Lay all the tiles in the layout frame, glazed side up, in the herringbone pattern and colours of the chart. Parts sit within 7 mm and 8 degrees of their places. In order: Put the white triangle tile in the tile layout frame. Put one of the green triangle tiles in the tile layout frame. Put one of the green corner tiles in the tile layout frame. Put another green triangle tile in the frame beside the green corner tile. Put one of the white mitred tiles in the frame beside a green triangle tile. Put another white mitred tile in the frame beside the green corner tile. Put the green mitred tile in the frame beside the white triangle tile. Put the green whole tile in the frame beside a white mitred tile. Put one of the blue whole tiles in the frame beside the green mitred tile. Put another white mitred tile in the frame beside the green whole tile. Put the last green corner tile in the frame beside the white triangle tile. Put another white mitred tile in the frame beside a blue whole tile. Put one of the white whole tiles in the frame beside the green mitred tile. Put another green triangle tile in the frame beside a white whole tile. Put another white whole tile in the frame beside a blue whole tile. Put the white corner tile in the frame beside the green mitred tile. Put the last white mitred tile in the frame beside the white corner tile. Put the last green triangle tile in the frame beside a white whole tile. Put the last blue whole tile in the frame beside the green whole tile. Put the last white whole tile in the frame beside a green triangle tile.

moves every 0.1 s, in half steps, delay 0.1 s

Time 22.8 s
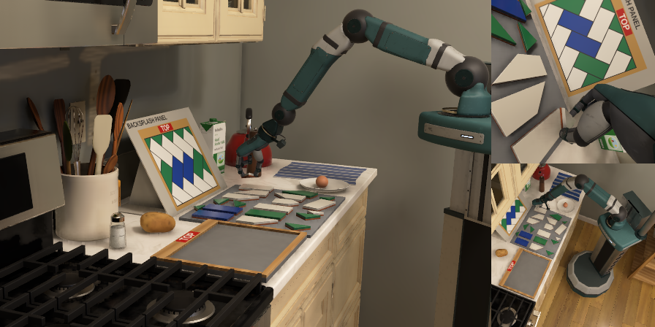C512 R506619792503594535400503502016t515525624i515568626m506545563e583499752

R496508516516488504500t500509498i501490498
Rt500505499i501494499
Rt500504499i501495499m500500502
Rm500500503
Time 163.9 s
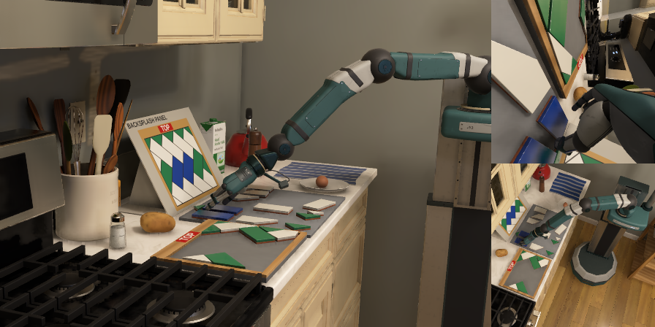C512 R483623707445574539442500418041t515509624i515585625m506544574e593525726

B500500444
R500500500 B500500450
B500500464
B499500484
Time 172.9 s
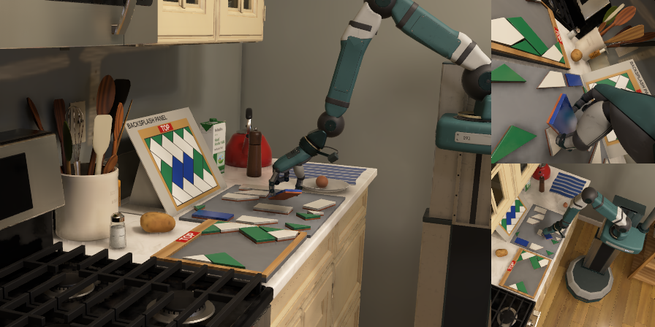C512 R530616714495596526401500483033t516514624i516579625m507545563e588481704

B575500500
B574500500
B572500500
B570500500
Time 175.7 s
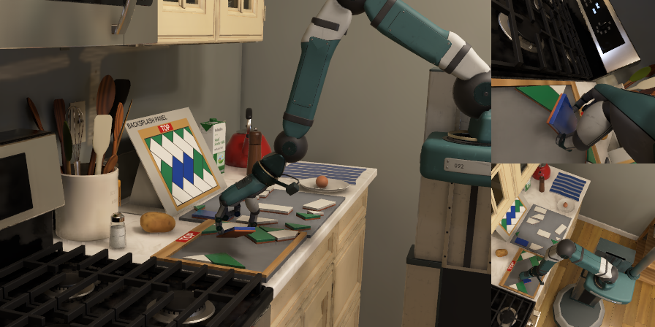C512 R497616625495596527401500483033t516514624i516579625m507545563e555481615

R503518507
R502522502
R500522500
R500514500
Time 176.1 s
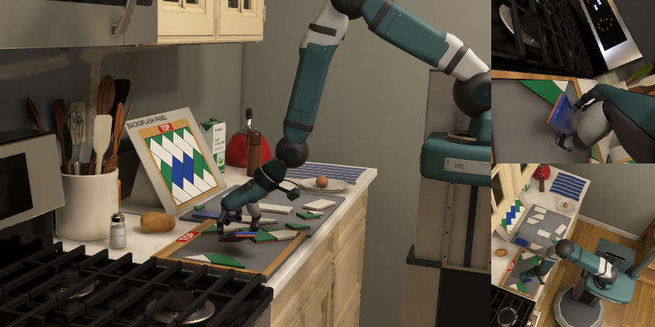C512 R498620627495596527401500484033t516514624i516579625m507545563e553484616

R500510500
R501514496
R501522492
R501526492498500500500
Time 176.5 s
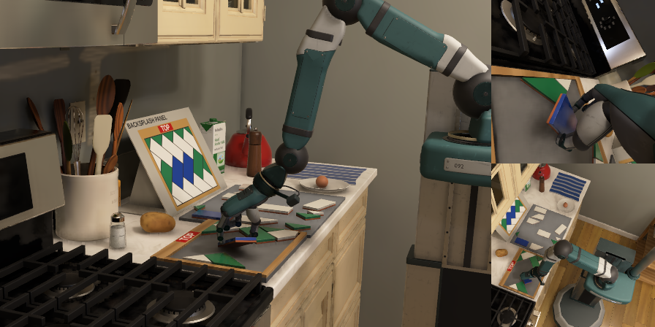C512 R498623627495596527401500483033t515514624i516579625m507545563e552487617

R501524494
R503516496
hold
R500500498
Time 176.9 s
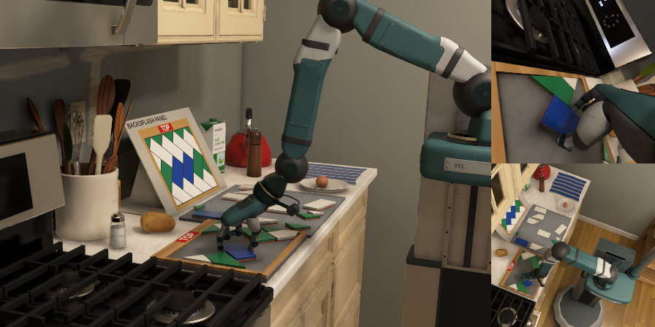C512 R498628626495596526401500484033t515514624i516579625m507545563e549491616

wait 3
Rt500505500i501494500
Rt499500500i500500501
Rt500498500i500502500
Rt500496500i500504500
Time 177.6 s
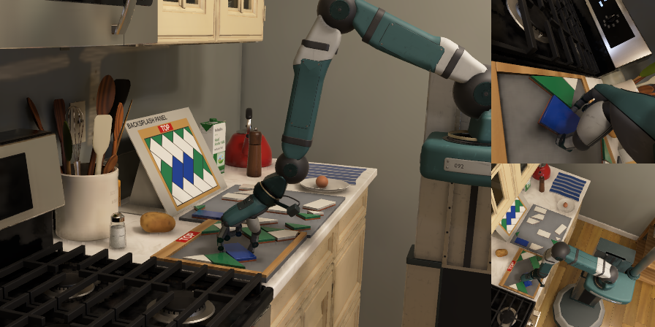C512 R498628626495596526401500484034t515513624i516579626m507545563e549491616

hold
Ri500503500
Rm500499505
hold
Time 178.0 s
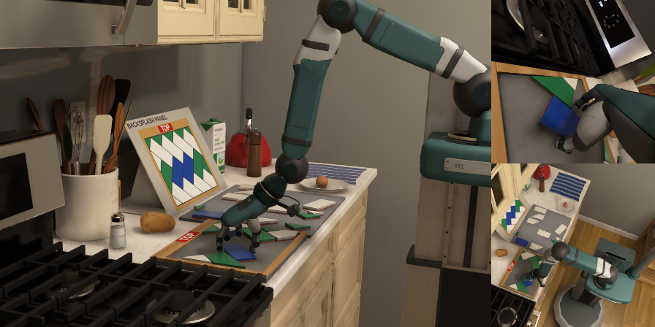C512 R498628625495596526401500484040t515510624i516583626m507545563e549491616

Rm500499507
Rm500500506
Rm500500505
Rm500500503
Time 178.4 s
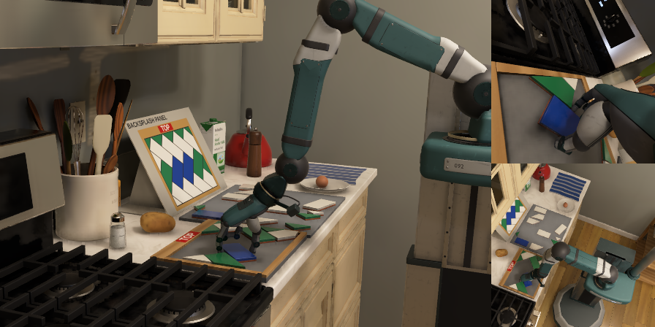C512 R498628625495596526401500484040t515509624i515584626m507544571e549491616

Rm500500502
R500490500i500501500
R500474502
R507464519495510495500
R519462547486526486500
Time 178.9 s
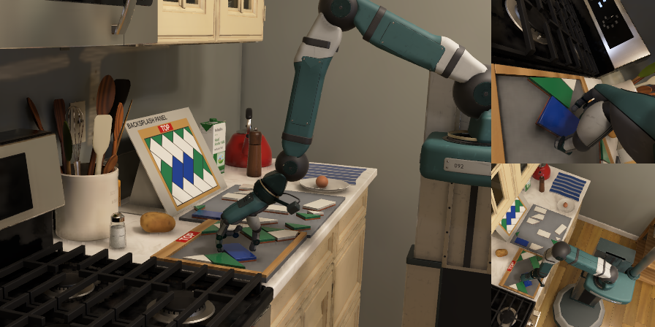C512 R498626626495596526401500484040t515509624i515584626m507544574e550489616

R528470571481538481500
R530484579479542479500
R532498582479544479500
R532506582481544479500
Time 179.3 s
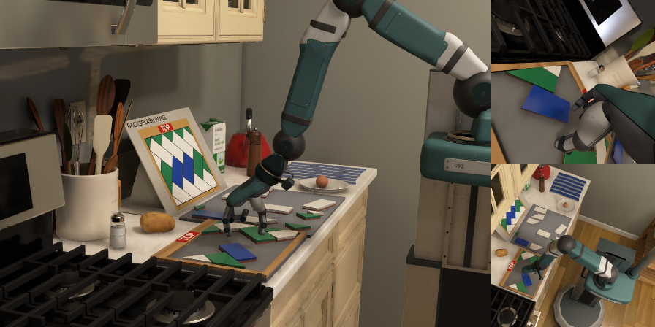C512 R504620637512598513401511507040t515509624i515585626m507544574e556482623

R529508573483538481500
R524508556488530486500
R515506535493518493500
R506502517
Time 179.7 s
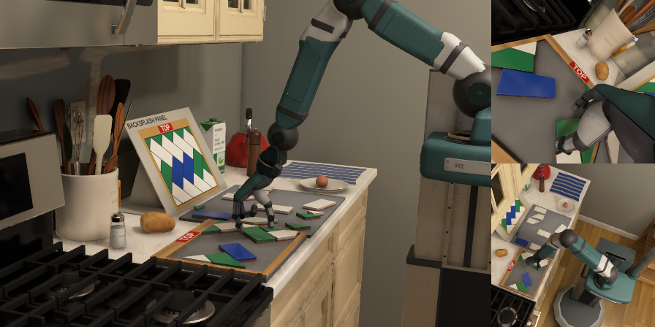C512 R510621651526597495409526531040t515509624i515585626m507544574e559484632

hold
R502500502500500500500
hold
hold
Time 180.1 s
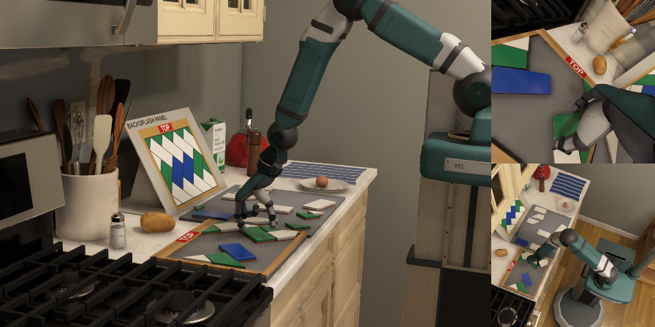C512 R511622653527596494410527534040t515509624i515585626m507544574e559484633

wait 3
R500506500
R500512500
R500516500
R500514500
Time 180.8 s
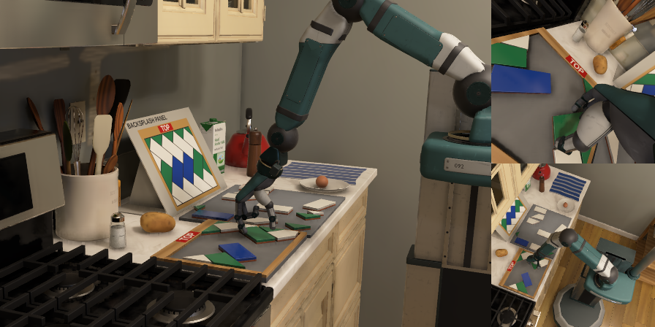C512 R511623653527596494410527534040t515509624i515585626m507544574e558485634

R500510500
R500506500
R504504501
R506500501500500498500
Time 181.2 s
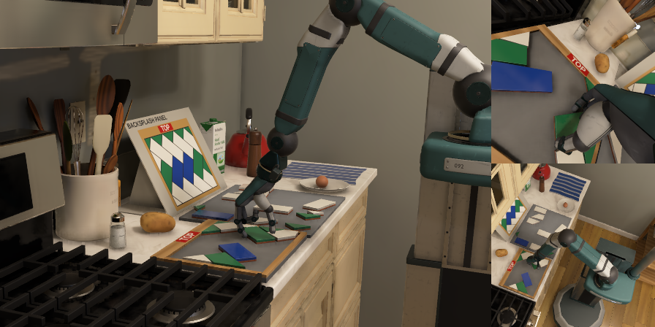C512 R511625653527596494410527534040t515509624i515585626m507544574e557487634

R508500503
R508500503
R506500503
hold
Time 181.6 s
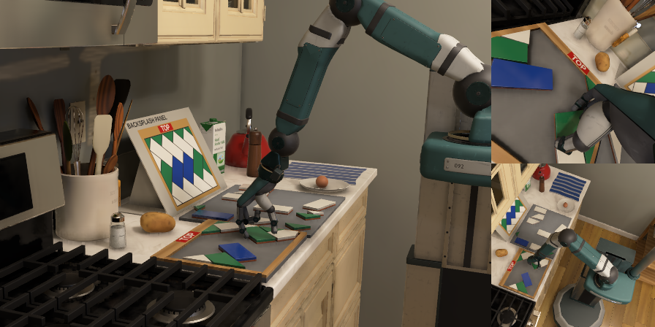C512 R512626653527596494410528534040t515509624i516585626m507544574e558487635

R500496500
R498490500
R498482500i499499499
R500478500i499500500
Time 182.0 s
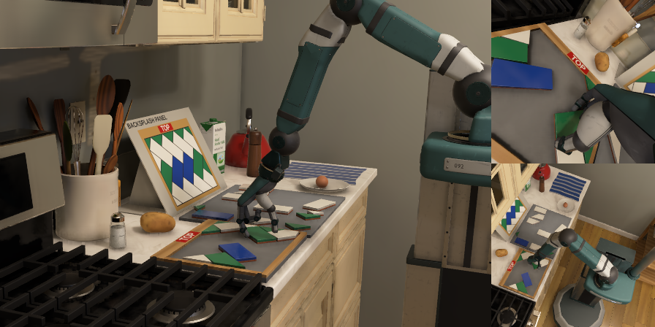C512 R512625653527596494410528534040t515509624i516585626m507544574e558486635

R500484498
hold
R500498500
hold
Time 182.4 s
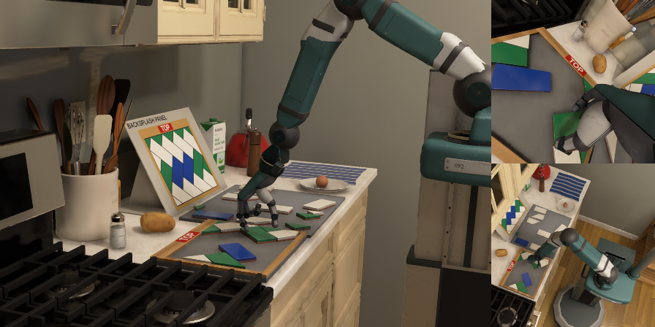C512 R512622653527596494410528534041t515509624i515585626m507544574e560484634

hold
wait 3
R500496484500496500500t500498500i501501500
R500494462500492500500
R500496431500486500500i500501500
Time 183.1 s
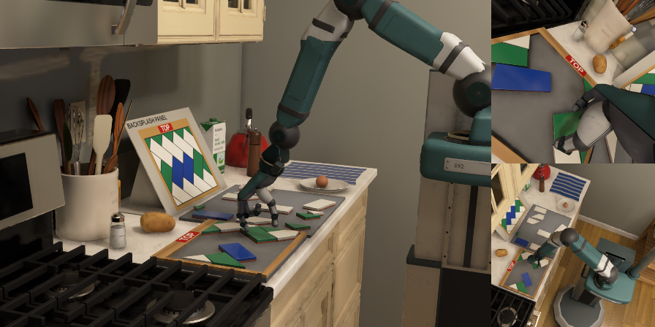C512 R512621652528596494410528533041t515509624i515585626m507544574e560483633

R500500409500482500500
R500504417500482502500
R501508439500488500500
R503506468500494500500
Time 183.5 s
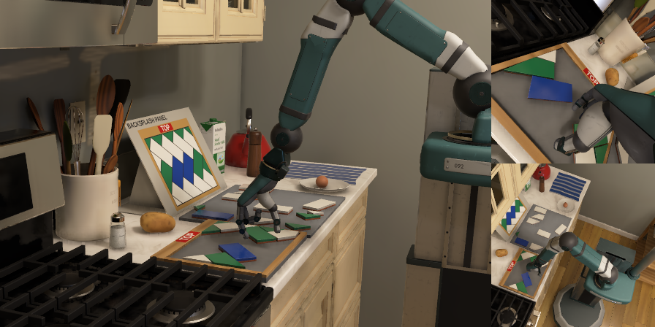C512 R512621637527596497406527522043t515508624i515586626m507544574e558481625

hold
R499500496
hold
hold
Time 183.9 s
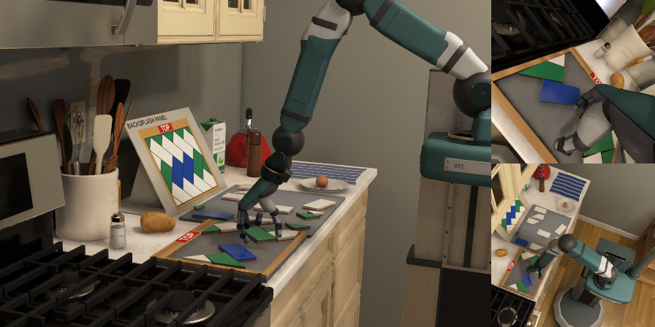C512 R513622633527596498406527520043t515507624i515586626m507544574e557481623

hold
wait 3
R500506500
R500514500
R500516500
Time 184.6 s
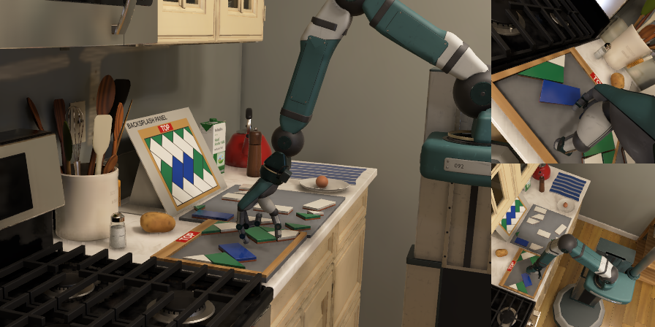C512 R512622633527596498406527520043t515507624i515586626m507544574e557482623

R500516500
R502510500
R500506500500500500500
R498502500
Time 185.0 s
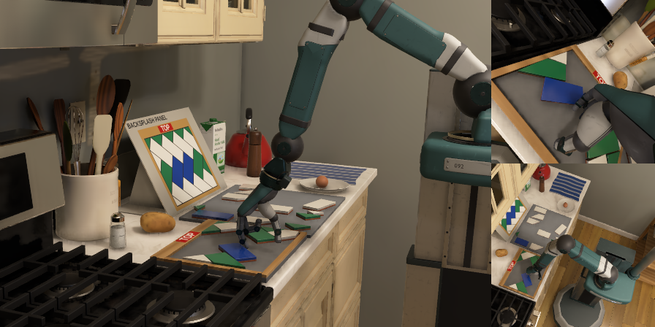C512 R512625633528596498406527520043t515507624i515586626m507544574e555484623

R494502497
R492500497
R492500497
Ri501501499
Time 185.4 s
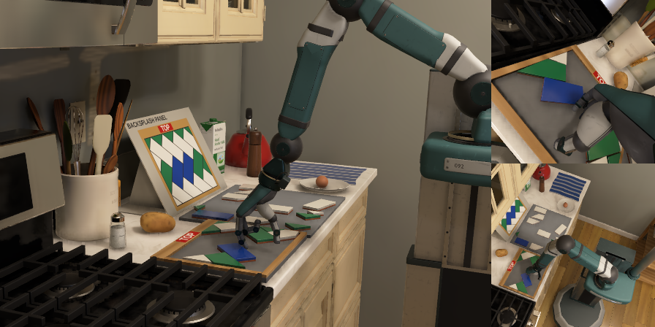C512 R512626633528596498406527520042t515507624i515585626m507544574e555485623

R498500498
R500496498
R502492500
R502484500
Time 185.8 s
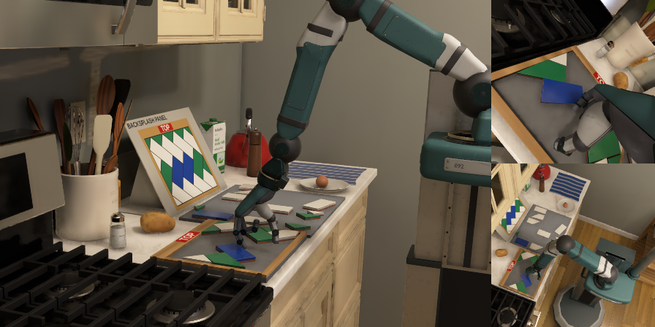C512 R511625632527596498406527520043t515507624i515586625m507544574e555484623

R502478500i500500501
R500482500
hold
hold
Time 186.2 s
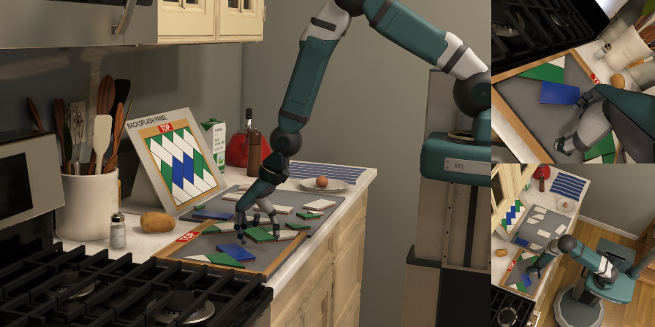C512 R511622632527596498406527520043t515507624i515586626m507544574e557482622

R500500500
hold
hold
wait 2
R489494494500498500500t500499500i500501500
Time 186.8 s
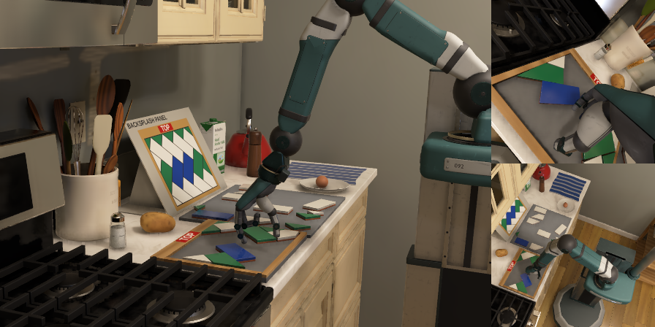C512 R511622632528596498406527520043t515507624i515586626m507544574e557482622

R472490488500496500500
R447494476500492500500
R428500467500488500500
R434506470500490500500
